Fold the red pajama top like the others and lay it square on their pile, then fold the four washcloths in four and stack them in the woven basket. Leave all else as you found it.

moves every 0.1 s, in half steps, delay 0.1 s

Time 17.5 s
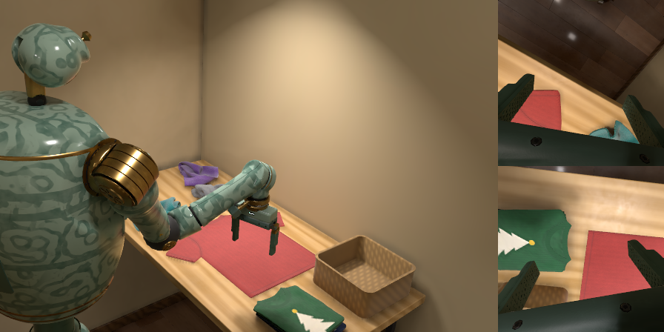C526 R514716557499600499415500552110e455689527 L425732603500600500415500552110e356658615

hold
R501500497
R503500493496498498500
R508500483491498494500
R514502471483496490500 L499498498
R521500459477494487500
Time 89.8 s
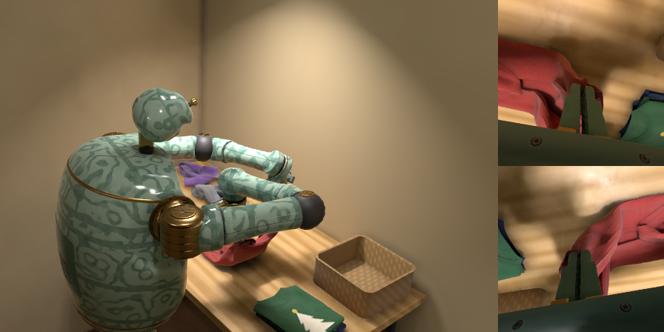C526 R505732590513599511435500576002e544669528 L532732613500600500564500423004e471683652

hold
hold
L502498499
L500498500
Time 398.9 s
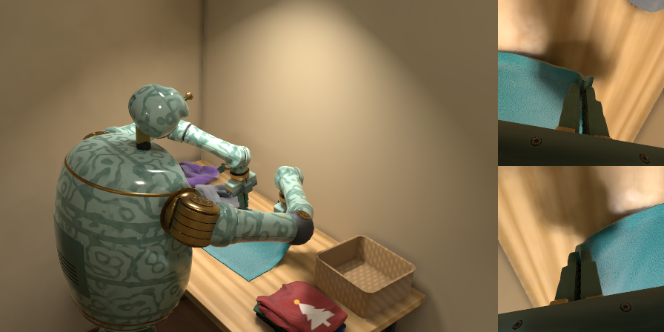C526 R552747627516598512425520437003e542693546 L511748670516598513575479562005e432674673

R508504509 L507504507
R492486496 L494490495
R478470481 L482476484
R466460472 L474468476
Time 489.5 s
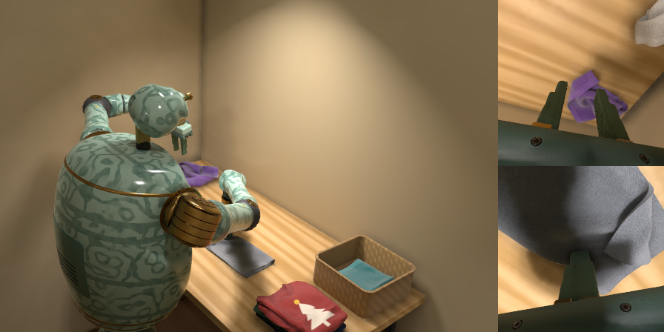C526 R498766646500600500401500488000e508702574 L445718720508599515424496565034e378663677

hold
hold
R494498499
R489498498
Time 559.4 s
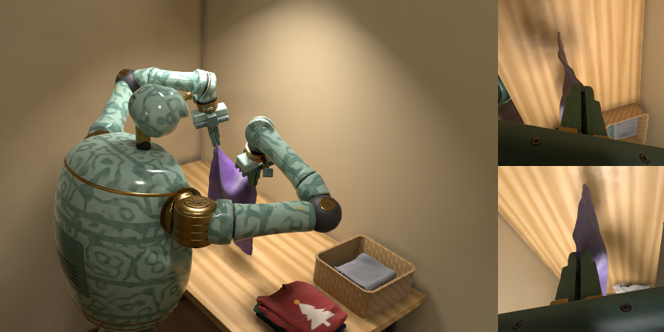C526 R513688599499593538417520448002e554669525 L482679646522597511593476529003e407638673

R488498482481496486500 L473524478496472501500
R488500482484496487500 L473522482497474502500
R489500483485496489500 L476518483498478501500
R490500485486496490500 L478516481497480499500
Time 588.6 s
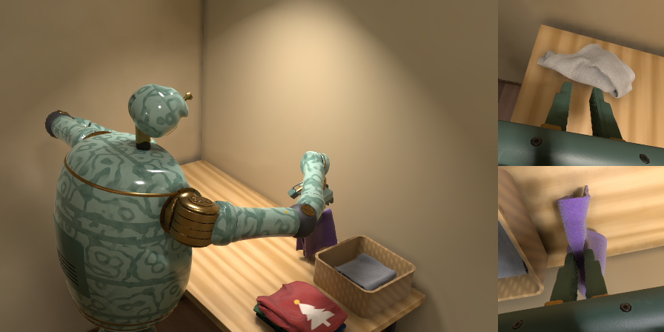C526 R571731625516597516436499577010e544688546 L397734701461572557578494562024e350674662

R515504483
R515504480504498502500
R519506478505498504500
R522506475505500504500
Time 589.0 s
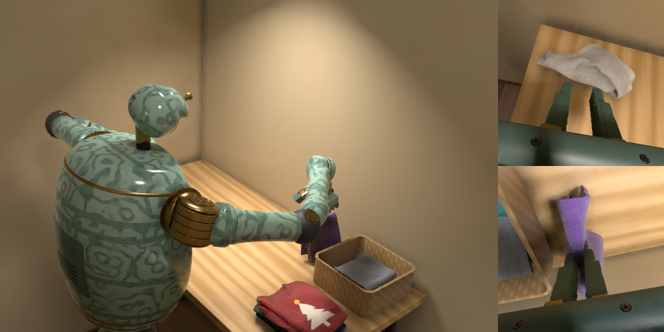C526 R574732621515597518435495576010e546690542 L397734701461572557578494562024e350674662

R525506473505500504500
R527508472505500504500
R527508472505498504500
R529508471505498504500
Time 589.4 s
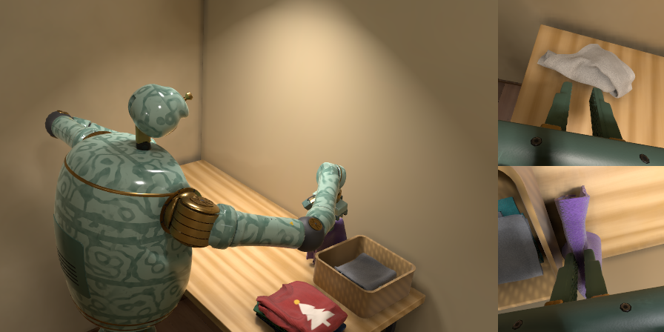C526 R580734615511597522435491576010e548691536 L397734701461572557578494562024e350674662

R527508469503500505500
R527506469503500505500
R529506471502498503500
R529508471502498503500
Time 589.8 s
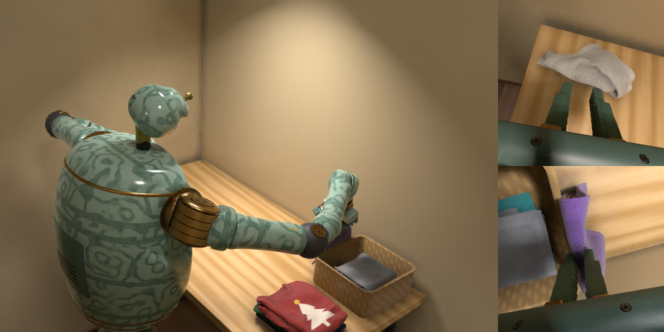C526 R586736608508597525435486575010e549693530 L397734701461572557578494562024e350674662

R529508471502498503500
R529508468
R527508469
R527508469500498500500
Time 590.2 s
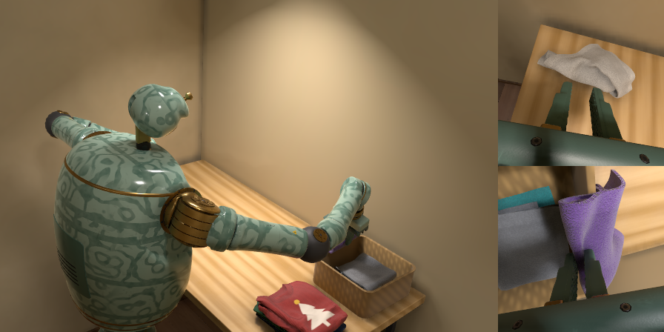C526 R593738602505596526434484573010e550693527 L397734701461572557578494562024e350674662

R529508468498498501500
R529510468
R529510468496500498500
R528510466494500495500
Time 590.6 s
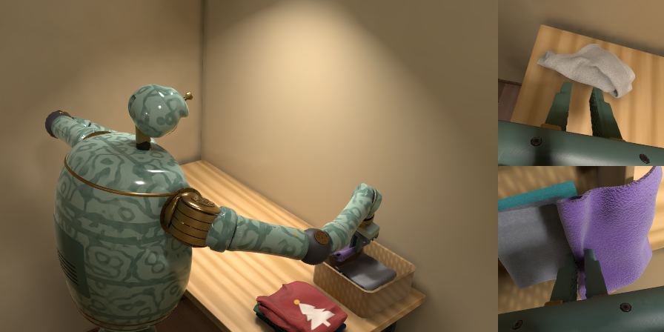C526 R599740595504597525434484573010e551693525 L397734701461572557578494562024e350674662

R527508465493500493500
R527512465493500493500
R526516468494500495500
R524518471494500495500
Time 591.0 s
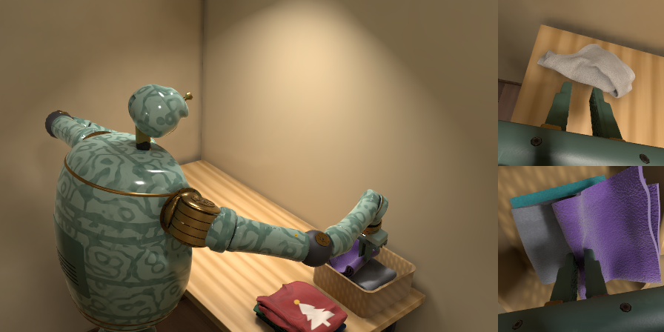C526 R605743587509598520433491574010e551693522 L397734701461572557578494562024e350674662

R522520475494500495500
R520520476494500495500
R519518478494500495500
R515516480497500495500
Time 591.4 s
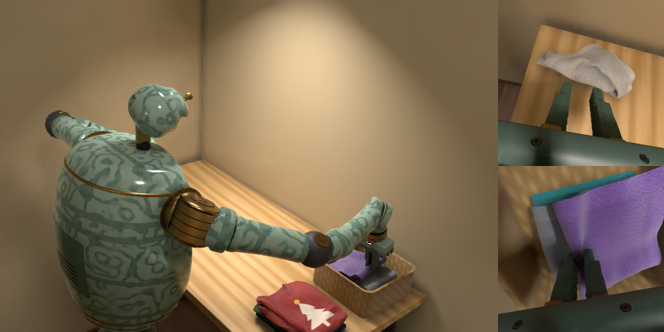C526 R610747581512598516433497574010e551694522 L397734701461572557578494562024e350674662

R514514481497500495500
R513510484
R511508488496500498500
R508506490
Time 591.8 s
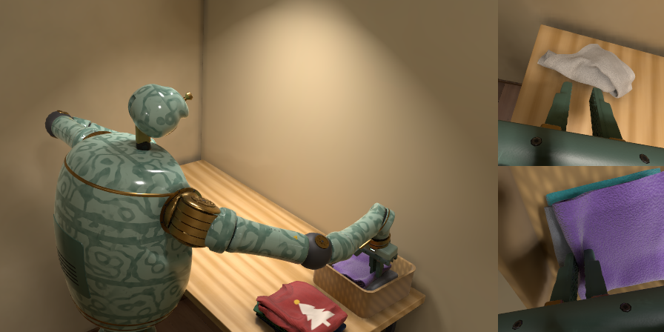C526 R613751578514598513433500574010e551694522 L397734701461572557578494562024e350674662

hold
R501500497
hold
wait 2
R502498499500500500520
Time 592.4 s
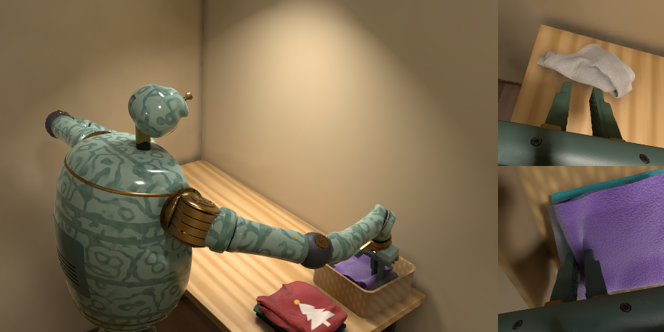C526 R614751577515598512433501574010e551694522 L397734701461572557578494562024e350674662

hold
hold
R498500501
hold
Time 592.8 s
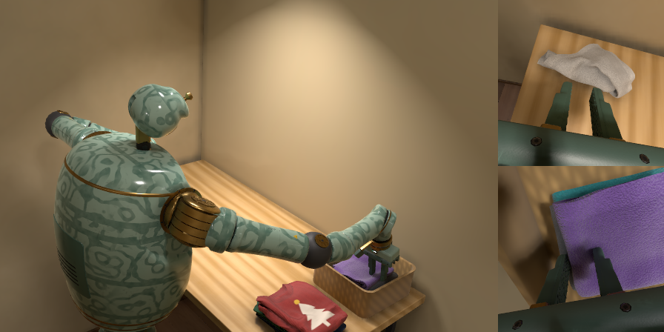C526 R614751577515598512433501574030e551694522 L397734701461572557578494562024e350674662

hold
R499498498
R499490498
R501478497
R501464497
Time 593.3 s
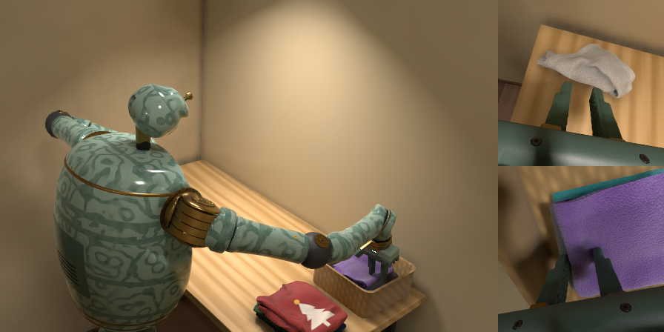C526 R614750577515598512432501574030e551694522 L397734701461572557578494562024e350674662

R501454497
R499448498498496501500
R494446499497494502500
R483446500493492505500
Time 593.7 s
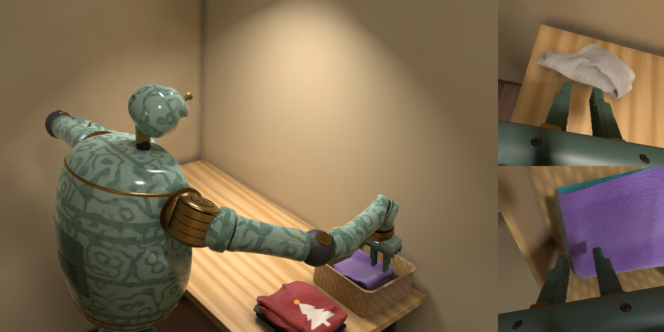C526 R614741576514598512432501573030e552691521 L397734701461572557578494562024e350674662

R470444499492488506500
R463450499492484506500
R460456498491484508500
R456464499491482508500
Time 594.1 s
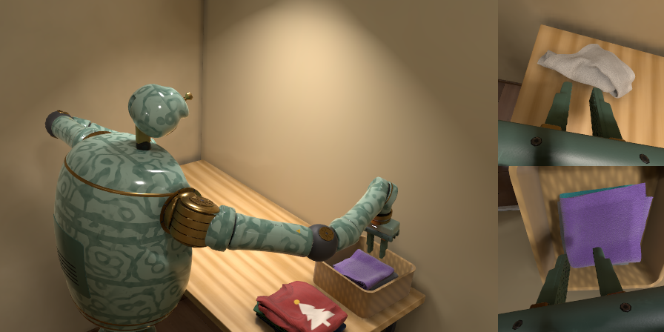C526 R608729576511599508425502566030e553687519 L397734701461572557578494562024e350674662

R454468500491480508500
R454474500491480508500
R456480499493482507500
R461486500495486506500
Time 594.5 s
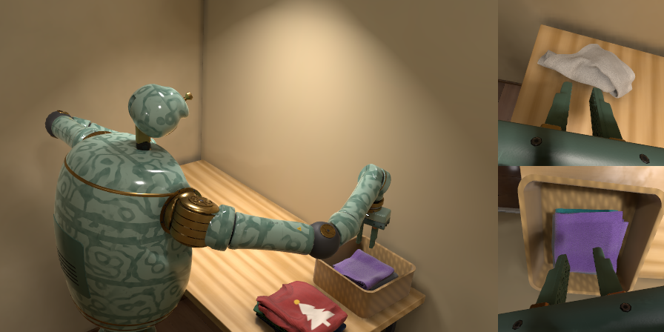C526 R599722577504600503416502555030e554684518 L397734701461572557578494562024e350674662

R471490500495488506500
R483494500
hold
hold
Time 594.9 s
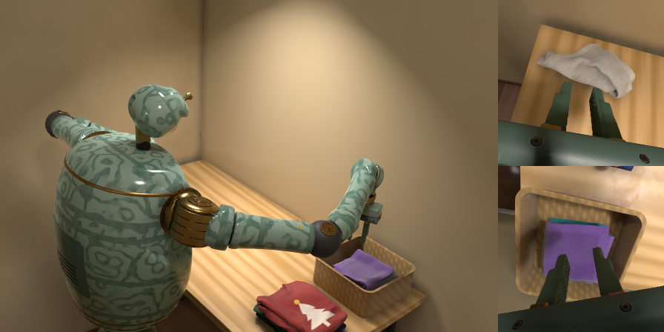C526 R592719577501600500412501547030e554683517 L397734701461572557578494562024e350674662

hold
hold
L497502499503496498504
L496506498505492494500
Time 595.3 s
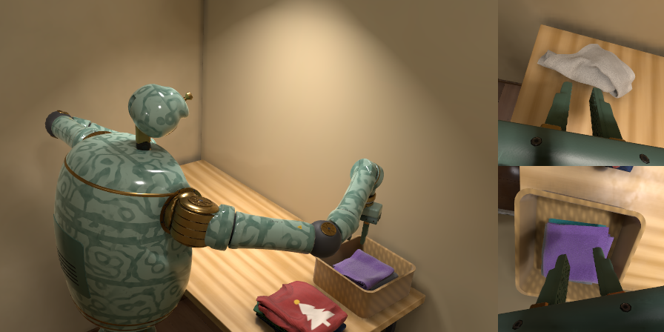C526 R592720577500600500412501548030e554682517 L397734701461572557578493562024e350674662

L493508497506490491500
L491508497507486488500
L488510496509484484500
L487514495509482482500
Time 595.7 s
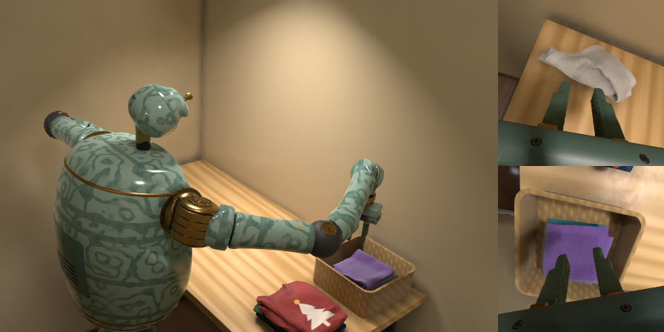C526 R592720577500600500412501548030e554682517 L396736700461572557571484569028e349674661

L486516493511478480500
L485516496513478479500
L485516496513478479500
L484516494513476479500
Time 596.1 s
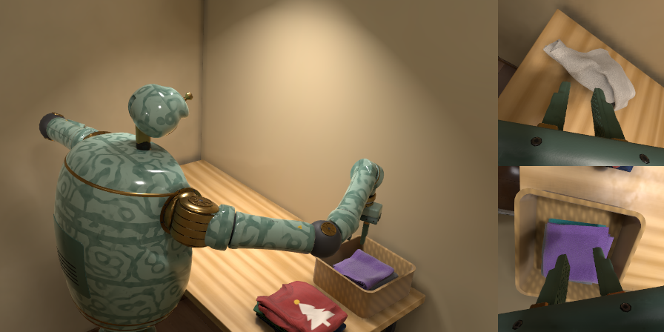C526 R592720577500600500412501548030e554682517 L392740699463573557555468577028e346674659

L484518494513476479500
L484518494513476479500
L484516494511478478500e490492492
L484516494511478478500e490490490
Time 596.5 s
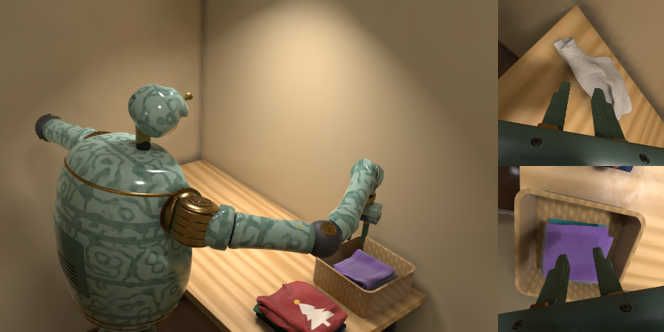C526 R592720577500600500412501548030e554683517 L389744698464574557534453582028e343675656

L484516494513476479500e490498490
L485516496513476479500e492498491
L485518496513478479500e492496491
L484518494513478479500e494496492
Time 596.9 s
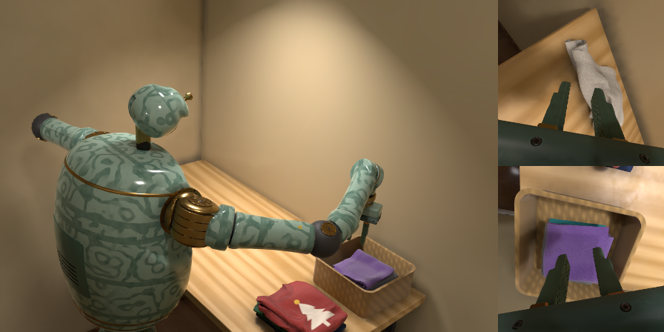C526 R592720577500600500412501548030e554683517 L386748697466574558510441580028e341674654

L484516494510478479500e493496490
L485516496510478479500e495492493
L485516496511478480500e499492498
L487514495510480483500
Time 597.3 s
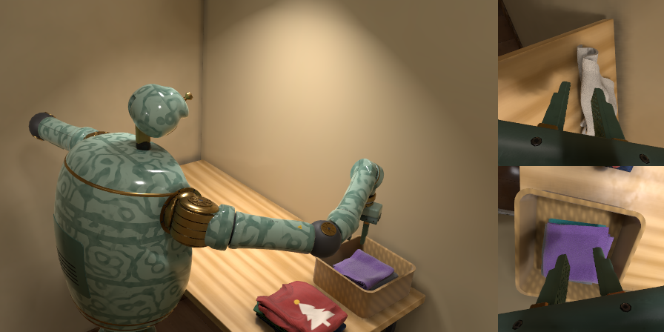C526 R592720577500600500412501548030e554682517 L382752696468574559486435575028e340672652

L489510495509484484500
L491510497508486487500
L493508497505488489500
L494506499504492492500
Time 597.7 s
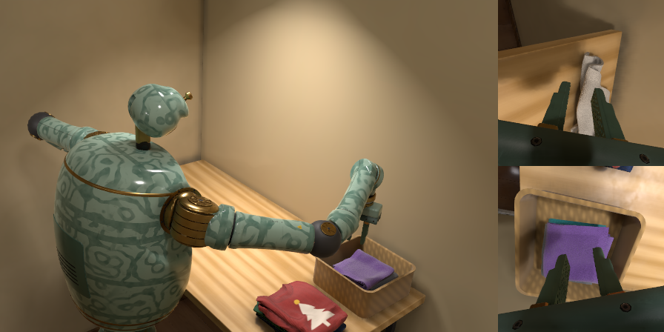C526 R592720577500600500412501548030e554682517 L380755696468574559470433568028e339672652

L496502498504496495500
hold
hold
hold
L495502503493500497503
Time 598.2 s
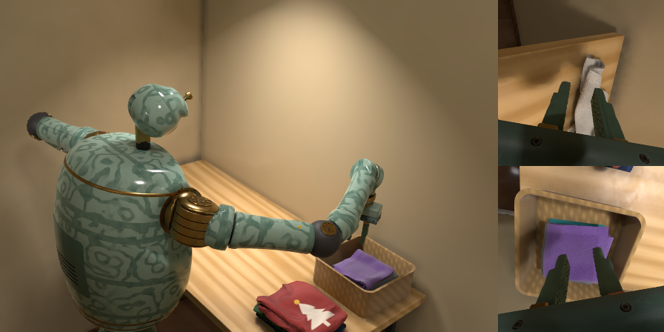C526 R592720577500600500412501548030e554682517 L379755695469574560466433565028e339672651

L489502505487500492500
L484504508483500485500
L482504510479502480500
L479504512476504480500
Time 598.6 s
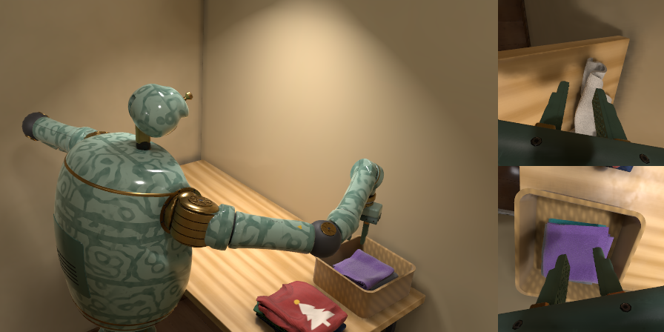C526 R592720577500600500412501548030e554682517 L377756697474581553462441571031e336670647

L478504510474504479500
L478504510474502479500
L477504513475502478500
L477502513474502476500
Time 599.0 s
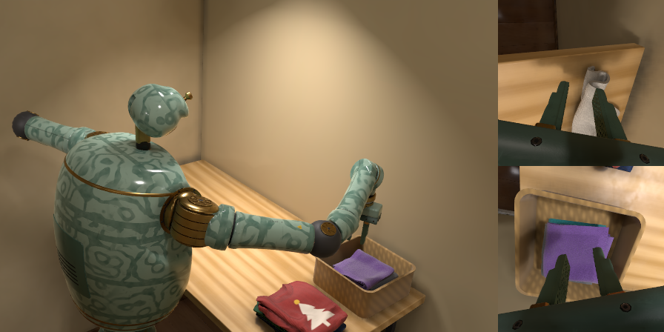C526 R592720577500600500412501548030e554682517 L373757699489592537456462581031e332667640

L478502510473502478500
L481502511476504480500
L482500510478504481500
L486500505482502484500
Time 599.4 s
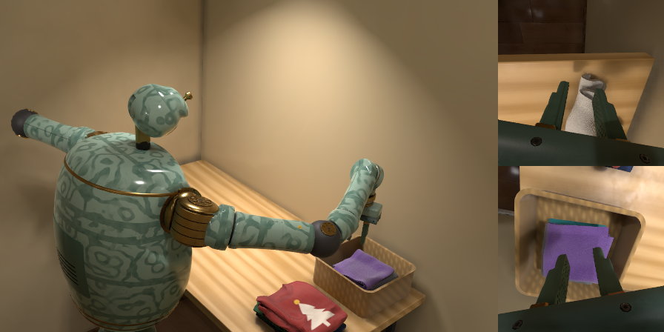C526 R592720577500600500412501548030e554682517 L368758702506598518453486587031e332666640

L491500504487502487500
hold
hold
hold
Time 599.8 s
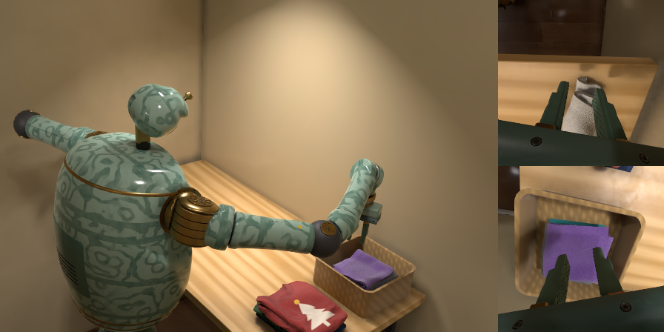C526 R592720577500600500412501548030e554682517 L366758704515599508453500588031e332667642

L501508502
L502516506
L506520508e507512510
L505522507
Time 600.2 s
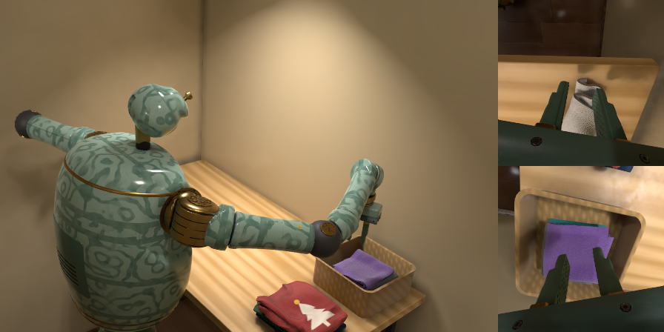C526 R592720577500600500412501548030e554682517 L366759704515599508453500589031e333667643

L503520505
L504518502
L501510502
hold
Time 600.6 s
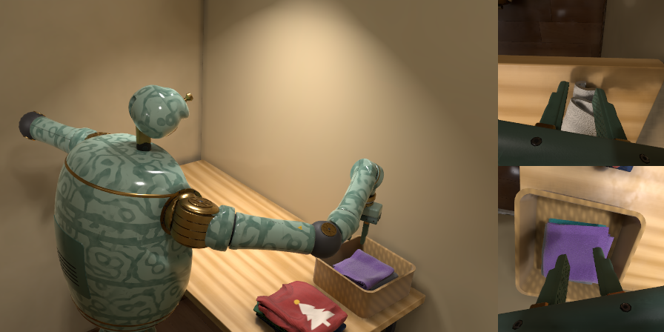C526 R592720577501600500412501548030e554683517 L368764705515599508453500588031e335670646

L500500500
hold
L499500498499500498500
L499504498
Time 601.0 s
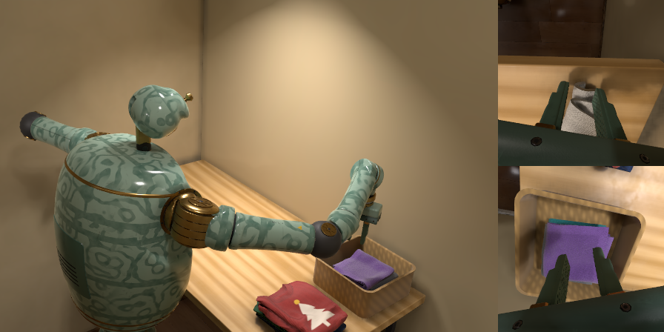C526 R592720577500600500412501548030e554683517 L368765706515599508453500588031e335670646

L499510498
hold
hold
hold
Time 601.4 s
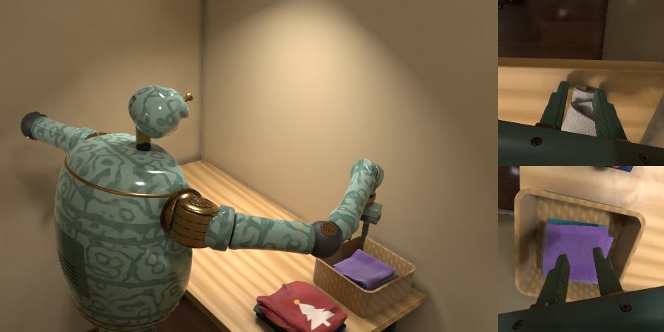C526 R592720577500600500412501548030e554683517 L368766705515599508453501588031e336670647

L499502498
L500504500
L500504500
L500502500
L500502500
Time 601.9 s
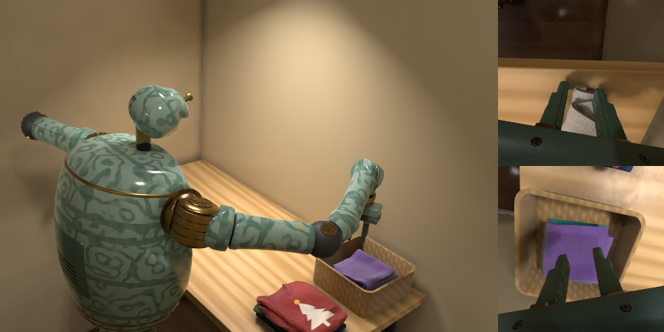C526 R592720577500600500412501548030e554683517 L368767705515599508453501588031e336670647

L500504500
L500504500
L500504500
hold
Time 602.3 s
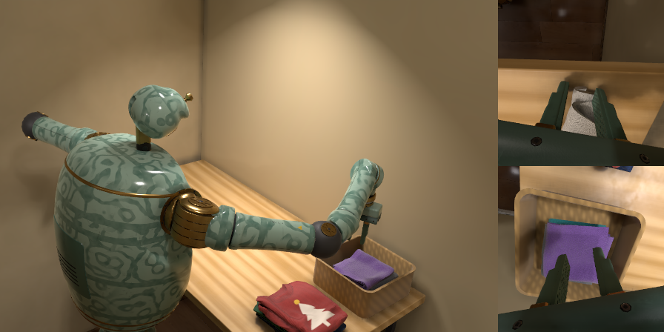C526 R592720577500600500412501548030e554683517 L368768706515599508453500588031e336670648

L500502500
hold
hold
L500502500500500500470
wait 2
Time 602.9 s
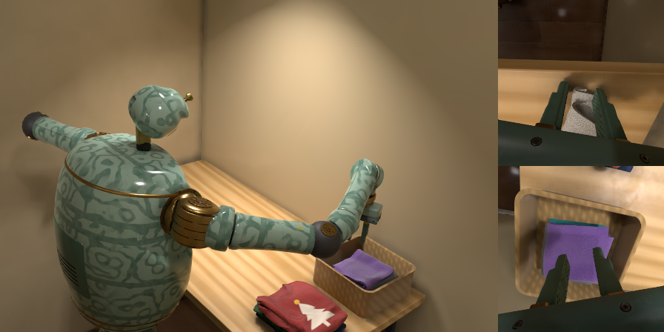C526 R592720577500600500412501548030e554683517 L368768706515599508453500588029e336670648

hold
hold
hold
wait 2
L497504499
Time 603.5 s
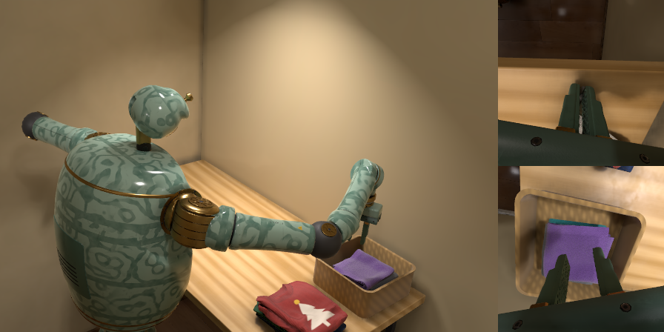C526 R592720576500600500412500548030e554683517 L368767706516598508453500589005e336670648

hold
hold
L499506498
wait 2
R497498502500498500500 L497502499
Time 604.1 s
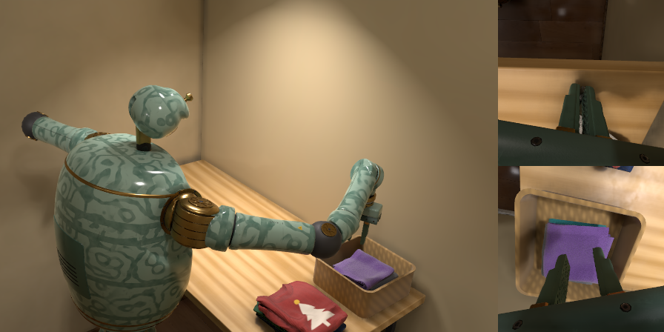C526 R592720576500600500412500548030e554683517 L368767706516598508453500588005e336670648

R497498502503498501500 L498496501
R497496502503498501500 L501492502
R497496499503498501500 L501490502
R497496499503498501500 L502486503501502502500
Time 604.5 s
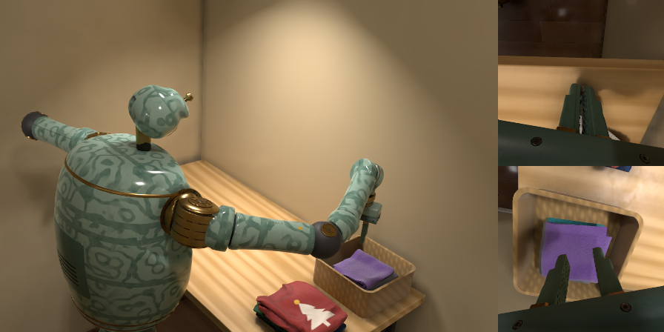C526 R592719577500600501411500546030e554683517 L368766706515599508453500588005e336670647

R496496501503498501500 L504482502
R496496501506496501500 L504482502498500501500
R496496501506496501500 L505480504498500501500
R495494503506496501500 L507476503499502503500
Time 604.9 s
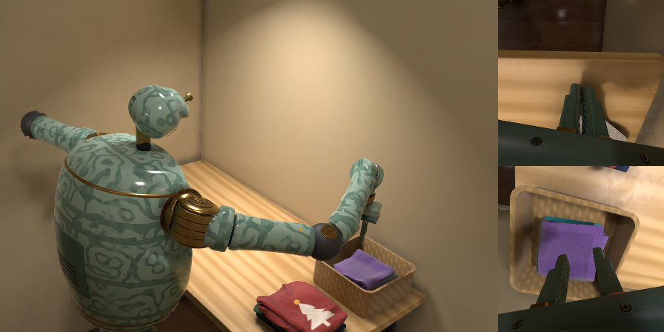C526 R591718577500600504410498544030e555683515 L369762707514599507454500589005e336669647

R494494502506496501500 L507474503
R493494500506496501500 L507472503
R494494502506496501500 L509468503500502500500
R492492503506496501500 L511464505
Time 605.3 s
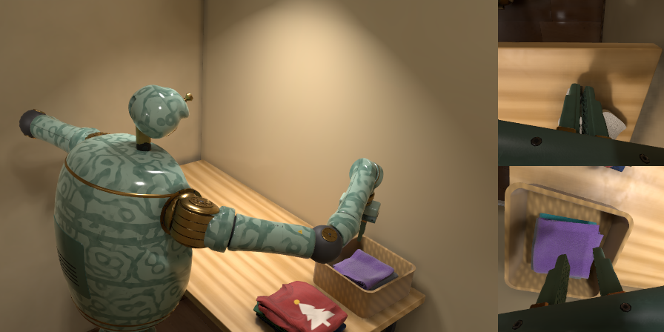C526 R590717578499600509409495541030e555684513 L371756707513599507455500589005e335668646

R491492501506496501500 L512460504499502503500
R488492501508494502500 L517454503
R487492502511492502500 L521448503501504502500
R485490503511490502500 L525444505503508501500
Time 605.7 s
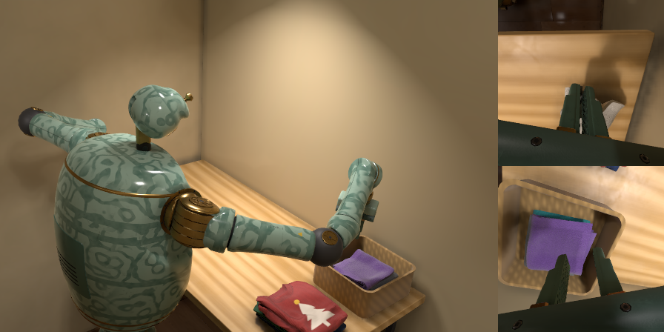C526 R588716578497599514407492537030e555684511 L374747708512599507457499590005e335666645

R483488504514488503500 L527440504503510501500e498496497
R482490505515488504500 L531436503503510501500
R482490502514488503500 L536432502503508501500
R481490504514488503500 L539432500503510501500
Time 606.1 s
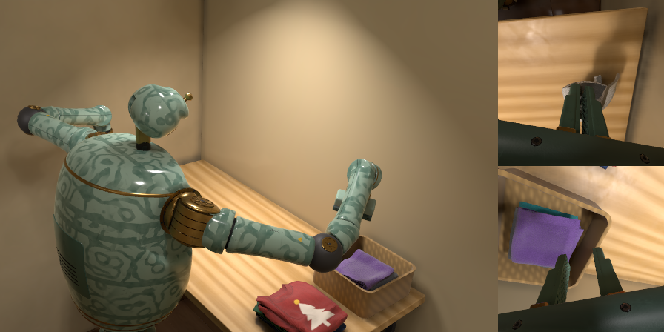C526 R584713579494597524405487527030e554686507 L380733709512599509463496593005e335664645

R479488505515486504500 L542430501503510501500e508498512
R478488503515486504500 L545428498504510499500e511500517
R478490503514488503500 L548426496504510499500e512500518
R475490505516488501500 L552426494504512499500
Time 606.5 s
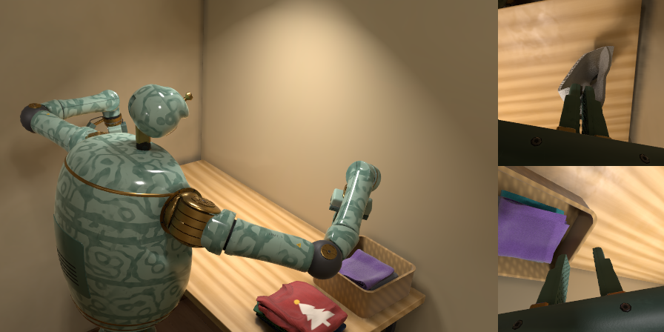C526 R580711580489593534403483516030e553688503 L390717709512599511470494595005e336663647

R475490505517488503500 L556428493504514499500
R477490506517488503500 L559428491506516501500
R477492506517488503500 L563428489506516501500
R475492505517488500500 L565432485506516501500
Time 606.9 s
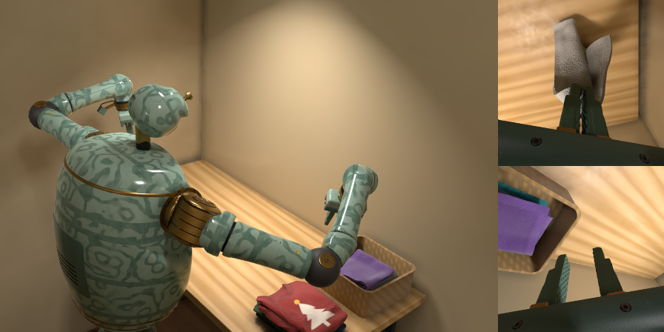C526 R574709582484588544402480504030e552691500 L402700707513598513481489598005e341663653

R473492506517488500500 L568432483507518500500
R474492508518488502500 L571434480507518500500
R474492508518488502500 L573438479507518500500
R474494508517488503500 L576442477507518500500
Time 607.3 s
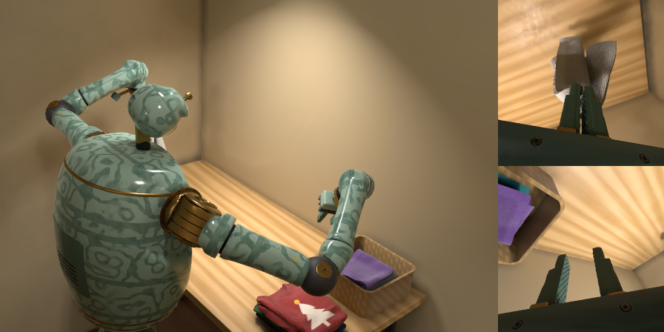C526 R569708584479581554402480493030e550695496 L418685703515598517494484599005e351665663

R472494509517488503500e495512496 L578444473506518501500e580502550
R472494509517488500500e491522494 L581448469507518503500e576480540
R471496508517490500500e493516497 L581450466508518502500e571464529
R472496509516490501500e488524496 L582454464508518502500e565456521
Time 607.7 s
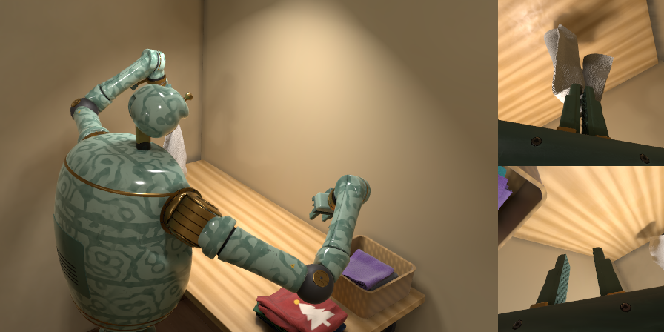C526 R563707586473574562404481481030e548699495 L435673696516597520508479597004e368665673

R472494509516492499500 L583458463507518503500e565448514
R472498512516492499500 L582464461507518503500e563444508
R473498511514492500500 L581466459507518500500e562444502
R473498511514492500500 L583470458507518500500e561446497
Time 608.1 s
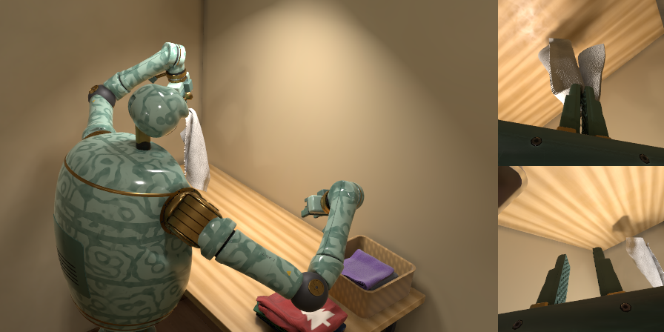C526 R557706589469566568405484472030e546705494 L454665688516596523522474594004e383653677

R473496511514492500500 L583474458506518501500e562444492
R473496511514492500500 L580478458507518503500e565452489
R475498510514492500500 L577480457508518502500
R478498510513494498500 L574484456506516501500
